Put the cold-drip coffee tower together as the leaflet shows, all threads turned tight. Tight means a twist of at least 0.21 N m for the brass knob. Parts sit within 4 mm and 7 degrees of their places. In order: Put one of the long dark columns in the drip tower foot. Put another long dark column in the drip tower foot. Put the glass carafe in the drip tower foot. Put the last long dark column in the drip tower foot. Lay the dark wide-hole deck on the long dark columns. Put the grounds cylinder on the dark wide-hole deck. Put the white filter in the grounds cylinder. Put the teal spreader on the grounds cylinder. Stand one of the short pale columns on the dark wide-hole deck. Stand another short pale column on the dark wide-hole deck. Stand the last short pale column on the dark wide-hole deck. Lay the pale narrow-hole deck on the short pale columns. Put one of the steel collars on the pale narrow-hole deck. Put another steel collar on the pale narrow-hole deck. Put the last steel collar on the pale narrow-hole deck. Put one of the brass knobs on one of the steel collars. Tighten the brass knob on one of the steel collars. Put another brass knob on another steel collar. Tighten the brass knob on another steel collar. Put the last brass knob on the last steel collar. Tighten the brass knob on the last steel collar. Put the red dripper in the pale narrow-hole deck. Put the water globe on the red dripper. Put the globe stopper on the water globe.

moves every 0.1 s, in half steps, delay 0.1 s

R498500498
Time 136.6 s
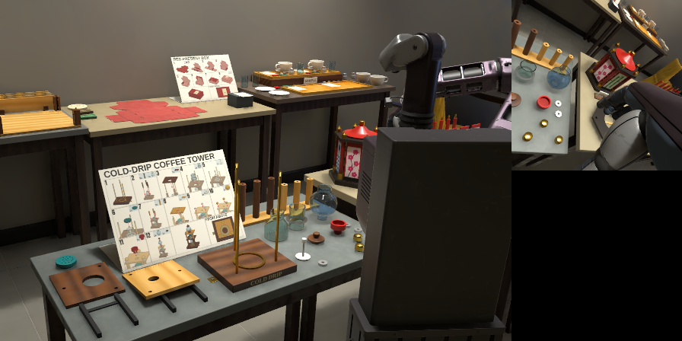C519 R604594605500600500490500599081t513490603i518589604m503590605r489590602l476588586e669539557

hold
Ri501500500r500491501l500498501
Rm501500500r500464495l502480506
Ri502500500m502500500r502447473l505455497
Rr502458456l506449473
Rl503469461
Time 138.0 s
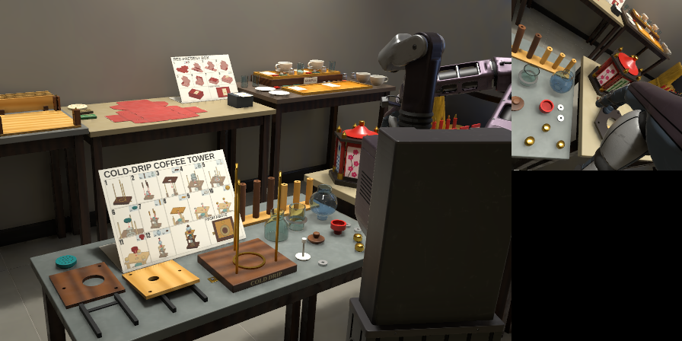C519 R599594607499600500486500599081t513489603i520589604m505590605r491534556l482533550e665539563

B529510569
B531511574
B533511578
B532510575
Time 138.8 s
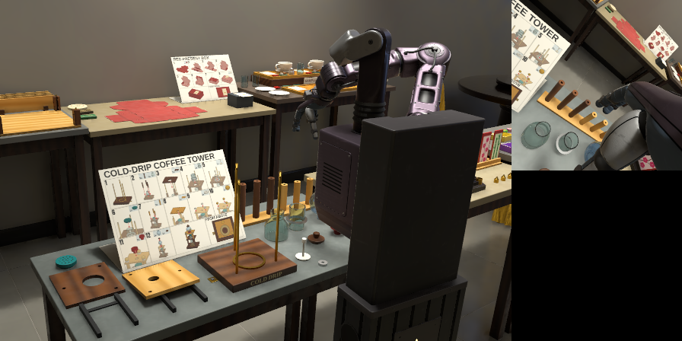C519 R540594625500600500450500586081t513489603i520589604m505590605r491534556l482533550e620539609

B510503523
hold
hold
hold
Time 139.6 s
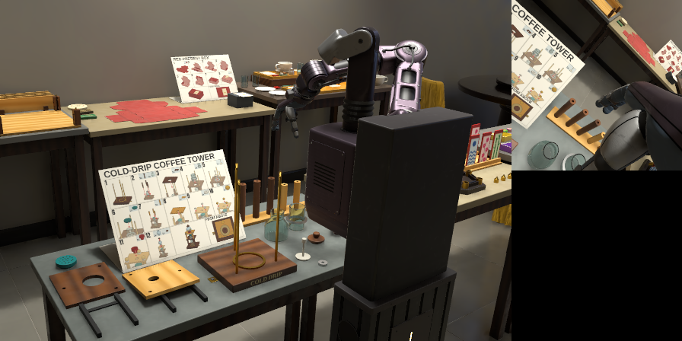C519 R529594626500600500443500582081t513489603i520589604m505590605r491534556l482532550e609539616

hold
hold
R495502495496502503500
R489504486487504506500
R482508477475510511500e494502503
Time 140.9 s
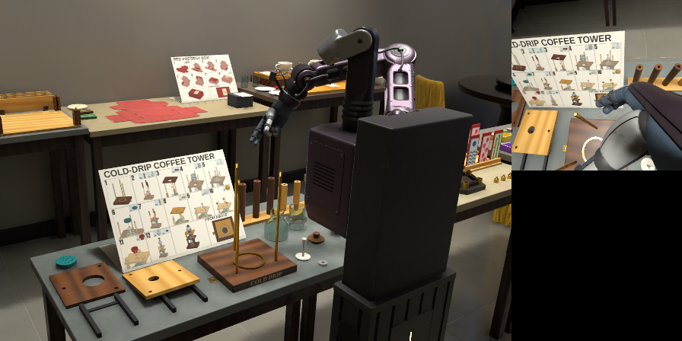C519 R506590604447552433474565571081t513489603i520589604m505590605r491534556l482532550e602542620

R413436500383576529500e479520516
R412432528375584527500e477522516
R416434562368588526500e475522517
R425442593364592525500
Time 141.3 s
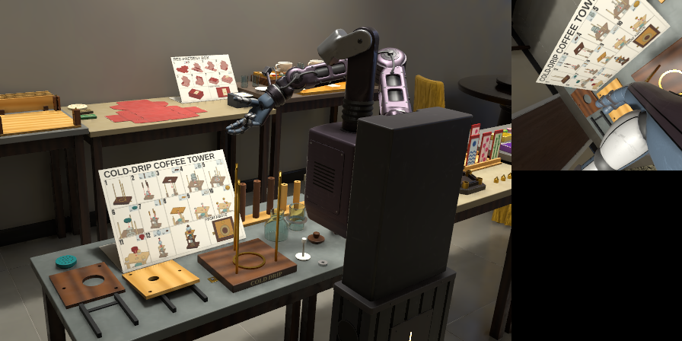C519 R487575610410487459482598508081t513489603i520589604m505590605r491534556l482532550e597546623

R437450621360596525500
R453454645359598528500
R474464657359598531500
R494482656360596535500
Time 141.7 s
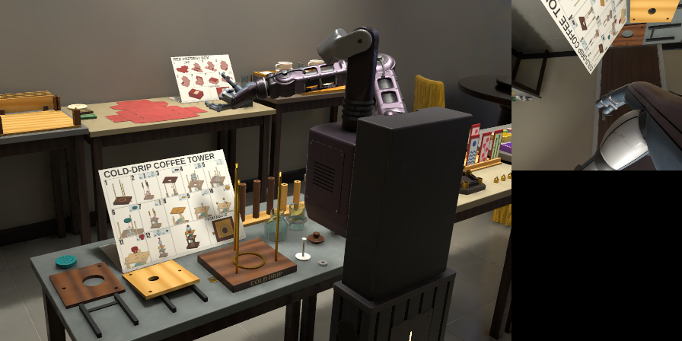C519 R477565641417473548447564444081t513489603i520589604m505590605r491534556l482532550e590549625

R512508646361594539500e471520509
R525532628365592541500e471522509
R538554607371592540500
R541564580378588536500
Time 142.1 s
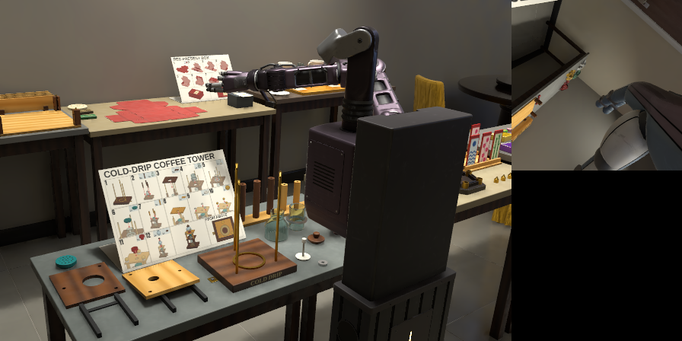C519 R483572670466529590406494467081t513489603i520589604m505590605r491534556l482532550e585553626

R542572551388584534500
R539572527398578531500e476514502
R536570508407574527500e478510500
R529560493418566521500e480508500
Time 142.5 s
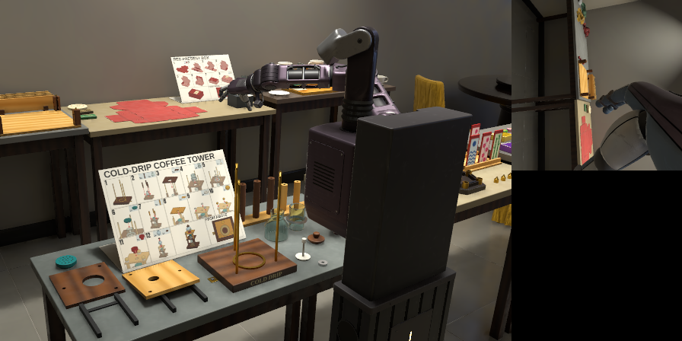C519 R492589676497583556411472536081t513489603i520589604m505590605r491534556l482532550e580556627

R525554481428558517500e482514503
R518544476439550513500e484510501
R514534477451542509500e486508501
R510524478460534505500e488506500
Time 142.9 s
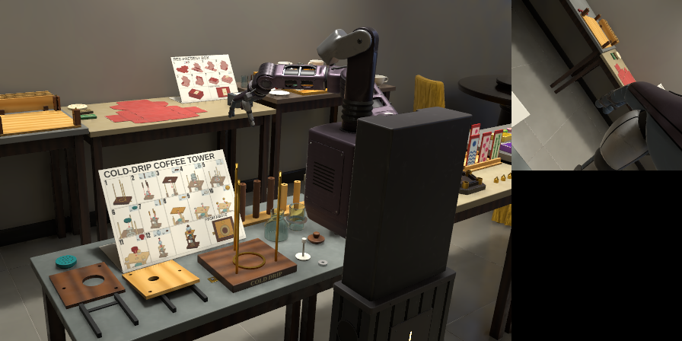C519 R497599671501599514434490574081t513489603i520589604m505590605r491534556l482532550e577558627

R507516481472524503500e492504499
R503510485484514501500
hold
R499498496498500500500
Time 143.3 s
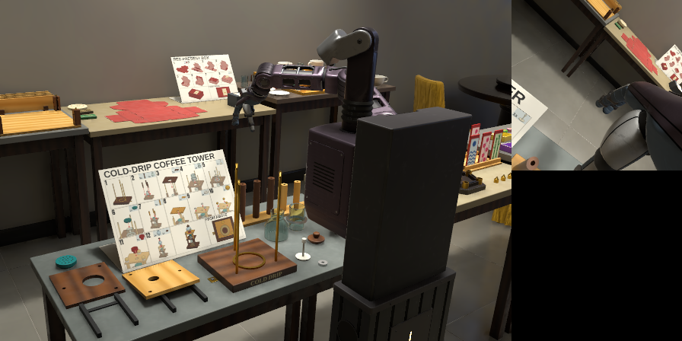C519 R498602668500600500443500582081t513489603i520589604m505590605r491534556l482532550e575559627

hold
hold
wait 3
R499498494
hold
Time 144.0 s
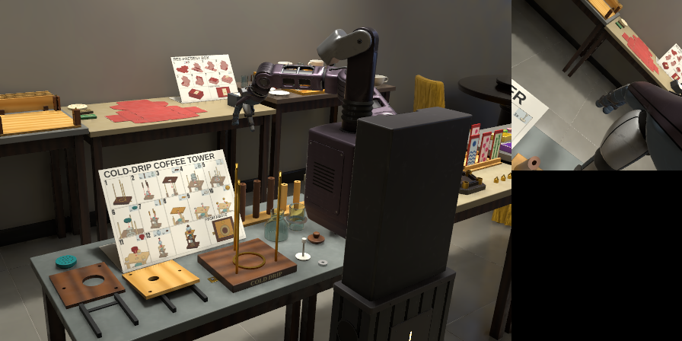C519 R497602668500600500443500582081t513489603i520589604m505590605r491534556l482532550e575559627

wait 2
Rt500509501i500488501m500491500
R500498498t500512501i500485501m500488500
Rt500513501i500487500m500488500
Rt500512500i500491500m500488500
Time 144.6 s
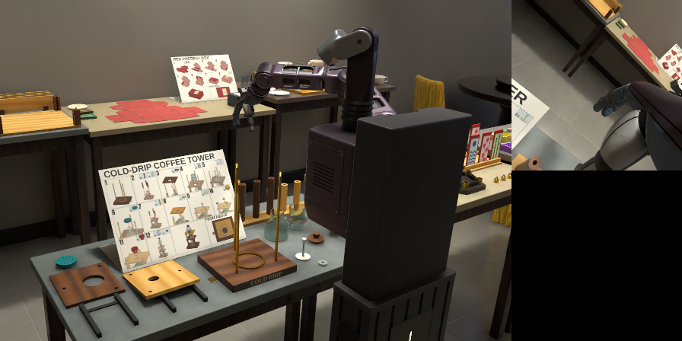C519 R497602668500600500443500582066t513499605i520576605m505580605r491534556l482532550e575559627

R499498496t500505500i500495500m500495500
Rt500505500i500496500m500495500
Rt500503500i500499500m500499500
Rt500514499i500494500m500494499r500500498l500501499
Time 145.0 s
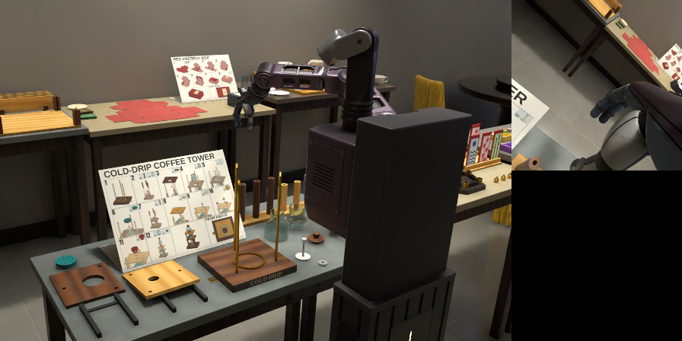C519 R497602668500600500443500582050t513507605i520569605m505572605r491534556l482532550e575559627

Rt500503500i500498500m500498500r500500499l500501500
Rt500498500i500501500
R500516498l500500501
R500560498t500497500
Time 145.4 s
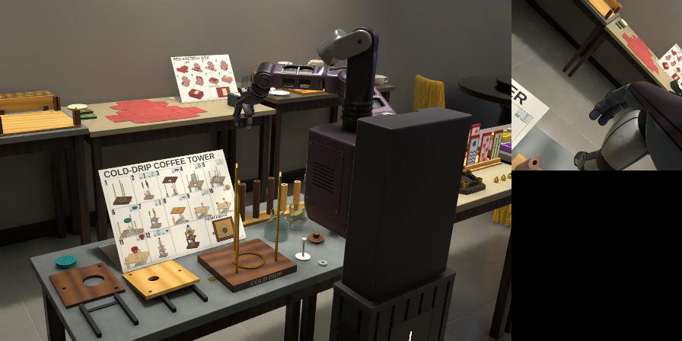C519 R497602668500600500443500582044t513511605i520568605m505569605r491534555l482533550e575559627

R500604498
R500630498e499554514
R499634496500502500500
R499622496
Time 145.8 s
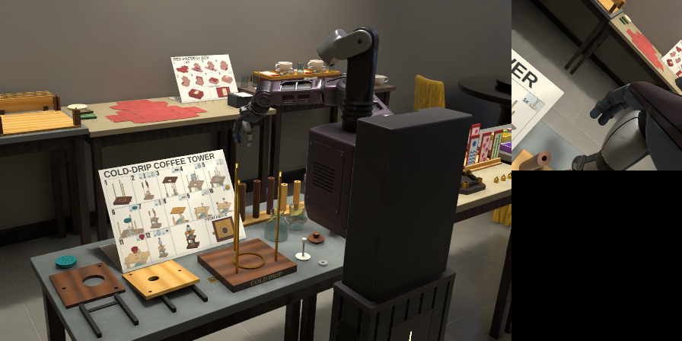C519 R497623668500600500443500582047t513510605i520569605m505569605r491534555l482533550e575570630

R501604496
R502576498
R499550496
R499522496
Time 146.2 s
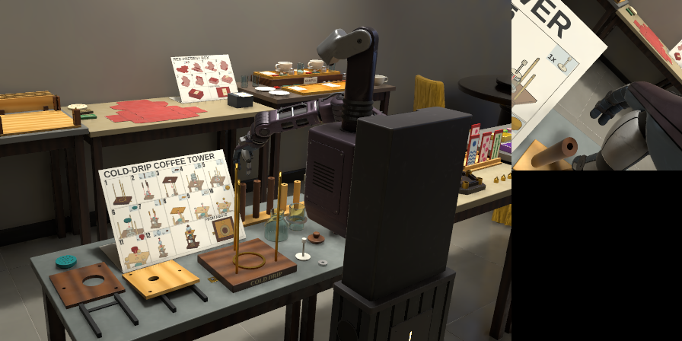C519 R498641668500600500444500583047t513510605i520569605m505569605r491534555l482533550e574578631

hold
hold
R500498498
R500500498t500504500i500497500m500496500
R498522498t500505500i500495500m500495500e493504497
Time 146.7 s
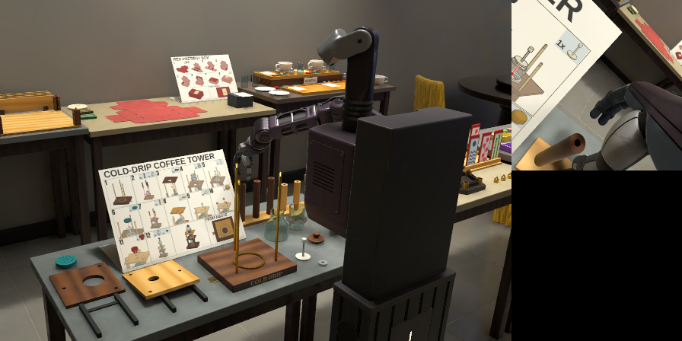C519 R498644668500600500444500583047t513510605i520569605m505569605r491534555l482533550e573580631

R500548500t500505500i500495500m500495500
R500560500t500504500i500495500m500495500
R500556500t500504500i500495500m500495500
R500536498t500504500i500495500m500495500
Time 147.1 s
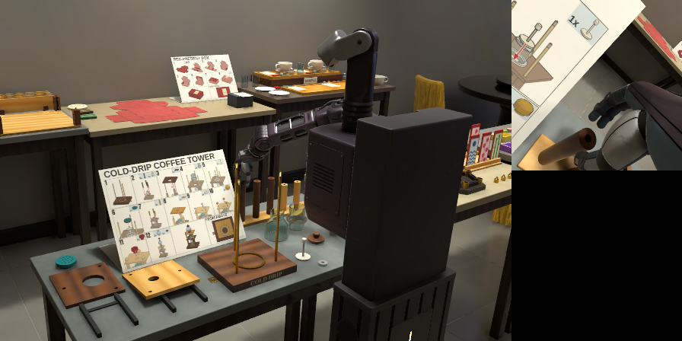C519 R498654668500600500444500583034t513515605i520562605m505562605r491534555l482533550e571585631

R500514498t500504500i500495500m500495500
Rt500504500i500494500m500495500
Rt500505500i500494500m500495500
Rt500505500i500494500m500495500
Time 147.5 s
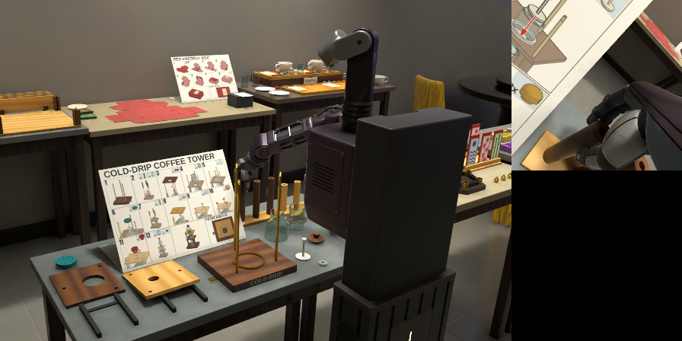C519 R498657669500600500444500583025t513519605i520557606m505557605r491534555l482533550e571587630

Rt500505500i500494500m500495500
Rt500500499i500499500m500495500
Rt500503499i500497499m500499499
Rt501509498i499496498m500498498l500500499
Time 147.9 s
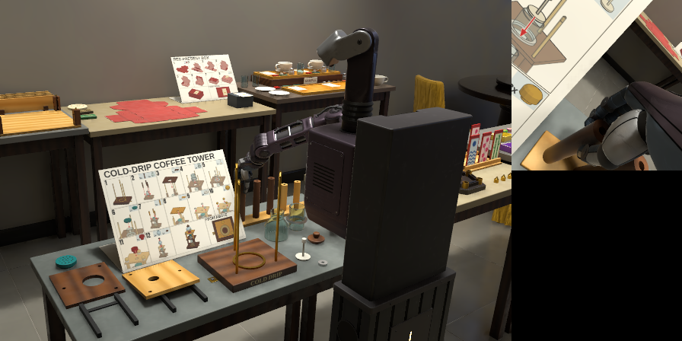C519 R498657669500600500444500583019t513521605i520553606m505552606r491534555l482533550e571587630

Rt501511498i499495499r500500498l501500498
Ri499495499m500498499
Ri499494498r500500497l501500498
Rt501508498i499493498l500500498
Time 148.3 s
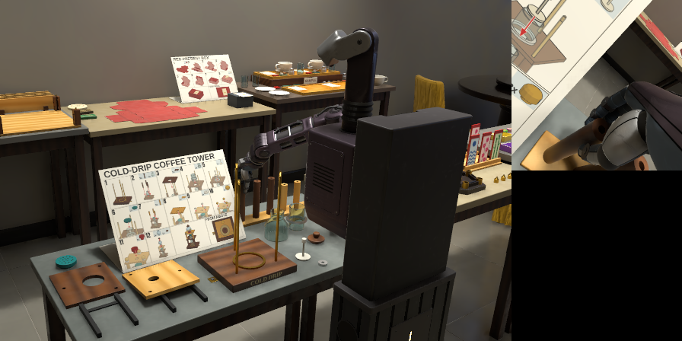C519 R498657669500600500444500583017t513523605i520553606m505552605r492533553l482533549e571587630

Rr500500498l501499499
Ri499494498m500497499l501499499
hold
Rl501499499
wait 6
R499470496
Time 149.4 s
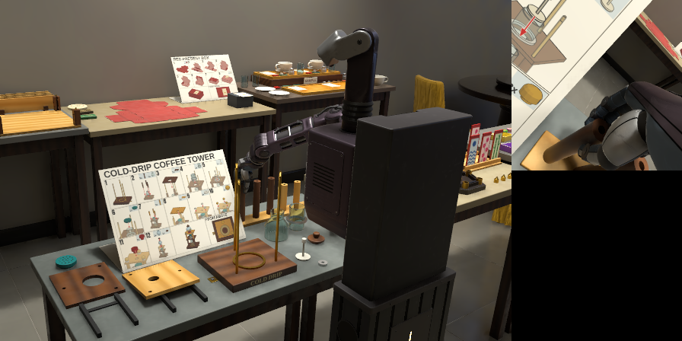C519 R498657669500600500444500583016t513523605i520553606m505551605r492533551l483532546e571587630

R499438496
R500402498
R499380496500498500500e518430499
R499368486500494500500e520424496
